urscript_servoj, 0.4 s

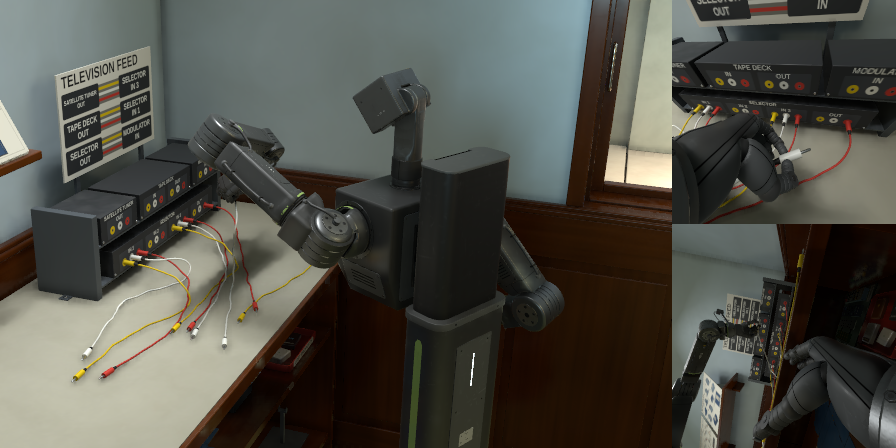R joints -49 10 7 127 131 -57 1, 245 -116 -5, 2 86 50, 98 8 -18, 81, tips 13 -11 103, 18 89 104, 4 90 105, -10 90 102, -23 87 86. L joints 125 20 -121 100 -99 70 -26, 586 56 134, 38 -41 -83, -48 -85 20, 2, tips 15 -27 90, 16 -47 92, 5 -37 57, -8 -35 51, -18 -34 46. Torso joints 562. Base. Camera -1156 1343 892, 68 -64 -36, -68 -73 3
servoj([-0.8477, 0.1766, 0.1141, 2.2085, 2.2912, -0.9954, 0.0181]) # right
rq_move(0) # right
set_thumb([0.013, -0.011, 0.103]) # right
set_index([0.018, 0.089, 0.104]) # right
set_middle([0.004, 0.090, 0.105]) # right
set_ring([-0.010, 0.090, 0.102]) # right
set_little([-0.023, 0.087, 0.086]) # right
servoj([2.1823, 0.3480, -2.1093, 1.7416, -1.7357, 1.2247, -0.4561]) # left
rq_move(249) # left
set_thumb([0.015, -0.027, 0.090]) # left
set_index([0.016, -0.047, 0.092]) # left
set_middle([0.005, -0.037, 0.057]) # left
set_ring([-0.008, -0.035, 0.051]) # left
set_little([-0.018, -0.034, 0.046]) # left
set_torso([0.562])
set_base([0.000, 0.000, 0.0000])

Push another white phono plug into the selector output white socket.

servoj([-0.8475, 0.1765, 0.1143, 2.2078, 2.2917, -0.9970, 0.0170]) # right
set_thumb([0.013, -0.010, 0.103]) # right
set_middle([0.003, 0.090, 0.105]) # right
set_ring([-0.011, 0.090, 0.102]) # right
set_little([-0.024, 0.088, 0.086]) # right
servoj([2.0851, 0.2286, -2.0779, 1.4609, -1.5412, 1.2395, -0.3275]) # left
rq_move(255) # left
set_thumb([0.016, -0.032, 0.089]) # left
set_index([0.016, -0.042, 0.090]) # left
set_middle([0.005, -0.037, 0.055]) # left
set_ring([-0.008, -0.036, 0.049]) # left
set_little([-0.018, -0.035, 0.044]) # left
set_base([0.000, 0.000, 0.0001])
